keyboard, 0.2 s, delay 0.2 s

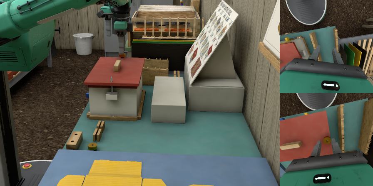R -73 377 1465, 0 100 -1, 8 1 100, 37. L -129 343 1644, 0 100 0, 41 1 91, 43. Base. Camera 1344, 0 36 93, 100 0 0

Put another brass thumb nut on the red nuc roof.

R> a7 r9 s48 e3 z7
